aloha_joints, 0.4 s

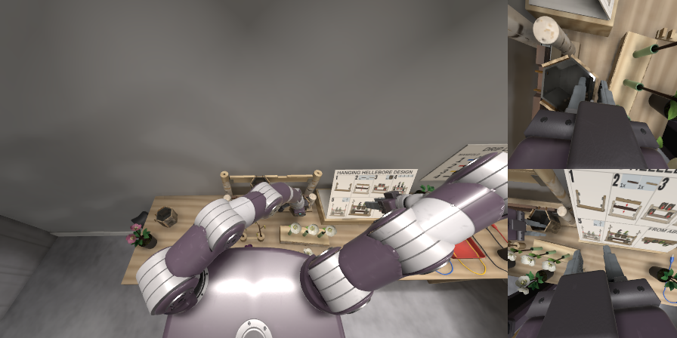R joints 63 42 3 107 -125 -37 51, 350 -511 1154, 47 16 -87, 32 -95 0, 40. L joints -48 70 33 41 36 20 -74, 406 -262 949, 8 -39 -92, -100 -2 -8, 26. Torso joints 942. Base. Head 0 52. Camera 18 -4 1811, 62 0 -79, 0 -100 0
[-0.836, 1.220, 0.570, 0.708, 0.636, 0.346, -1.296, 0.27, 1.093, 0.725, 0.055, 1.874, -2.176, -0.638, 0.886, 0.43, 0.942, 0.000, 0.000, 0.000, 0.002, 0.902]

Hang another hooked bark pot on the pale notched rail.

[-0.832, 1.172, 0.604, 0.731, 0.653, 0.341, -1.316, 0.27, 1.093, 0.724, 0.056, 1.875, -2.175, -0.638, 0.885, 0.43, 0.942, 0.000, 0.000, 0.000, 0.002, 0.902]
